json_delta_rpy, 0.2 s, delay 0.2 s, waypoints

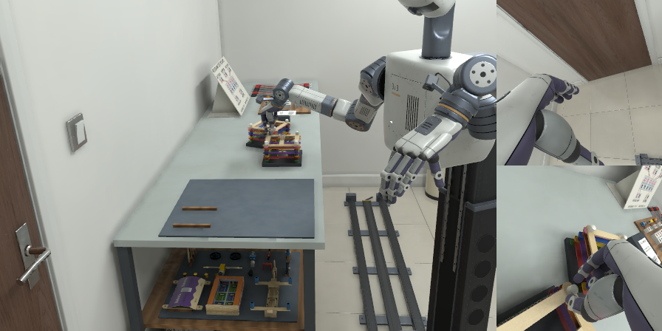R 235 -817 113, 1 -3 -100, 18 -98 3, 9, tips 15 30 124, 15 63 125, 6 44 74, -10 40 66, -21 39 59. L 374 388 368, 0 0 -100, -100 0 0, 96, tips 15 12 123, 21 -106 124, 4 -106 125, -13 -107 122, -28 -104 102. Base. Camera 898 1110 761, -26 -89 -37, -95 30 -6

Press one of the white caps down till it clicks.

{"right": {"position": {"x": 0.0, "y": 0.0, "z": 24.0}, "rotation": {"roll": -0.2, "pitch": 0.2, "yaw": 0.1}, "thumb": {"thumb_x": 0.1, "thumb_y": -0.2, "thumb_z": 0.0}, "index": {"index_x": -0.7, "index_y": -0.1, "index_z": 0.0}, "middle": {"middle_x": -0.1, "middle_y": 0.0, "middle_z": 0.1}, "ring": {"ring_x": 0.0, "ring_y": -0.1, "ring_z": 0.0}, "little": {"little_x": 0.2, "little_y": 0.0, "little_z": -0.9}}, "left": {"position": {"x": -0.3, "y": 0.2, "z": -0.7}}, "base": {"forward": -0.1, "left": -0.3, "turn_left": 0.0}}
